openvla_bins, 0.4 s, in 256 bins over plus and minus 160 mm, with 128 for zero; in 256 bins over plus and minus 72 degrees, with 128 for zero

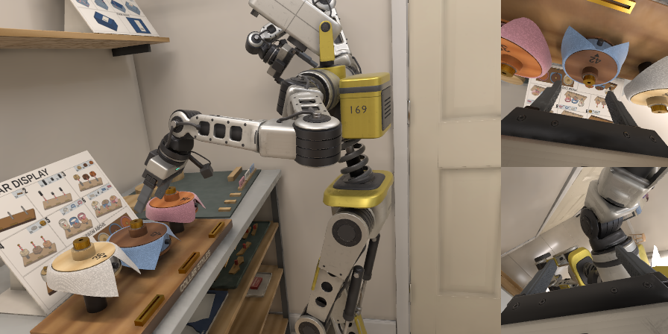R 186 -306 1350, 82 57 2, 43 -60 -67, 110. L -233 76 913, -47 80 37, -27 27 -92, 82. Base. Camera 467, -11 -96 -26

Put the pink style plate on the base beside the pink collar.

128 128 128 128 128 128 255 123 102 200 126 129 121 189 128 128 128
